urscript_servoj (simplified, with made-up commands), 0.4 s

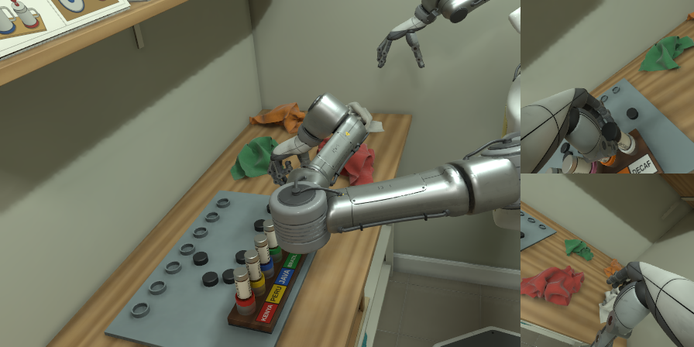R joints 22 138 -15 137 103 -38 48, 471 -400 1102, 0 0 -100, 100 0 0, 104, tips 9 -10 133, 25 112 135, 7 113 135, -11 113 131. L joints 73 53 -65 129 50 -97 95, 605 121 950, 0 0 -100, -99 -14 0, 31, tips 15 -26 134, 26 -73 136, 6 -74 135, -12 -47 60. Torso joints 621. Base. Camera 64 1085 1602, 48 -73 -49, -86 -49 -12
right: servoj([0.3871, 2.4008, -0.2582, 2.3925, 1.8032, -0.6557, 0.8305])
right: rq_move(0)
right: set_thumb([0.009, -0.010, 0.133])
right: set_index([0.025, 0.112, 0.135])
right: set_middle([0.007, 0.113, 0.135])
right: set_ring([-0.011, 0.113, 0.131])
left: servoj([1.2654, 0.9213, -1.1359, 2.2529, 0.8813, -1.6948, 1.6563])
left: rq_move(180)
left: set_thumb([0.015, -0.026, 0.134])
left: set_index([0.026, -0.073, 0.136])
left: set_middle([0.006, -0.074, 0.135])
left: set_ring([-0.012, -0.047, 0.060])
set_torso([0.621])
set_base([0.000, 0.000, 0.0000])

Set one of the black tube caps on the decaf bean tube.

right: servoj([0.3862, 2.4005, -0.2574, 2.3922, 1.8030, -0.6559, 0.8307])
left: servoj([1.2607, 0.9214, -1.1386, 2.2526, 0.8757, -1.6916, 1.6561])
left: rq_move(217)
left: set_thumb([0.015, -0.037, 0.132])
left: set_index([0.025, -0.067, 0.135])
left: set_middle([0.006, -0.068, 0.134])
set_base([0.000, 0.000, -0.0002])
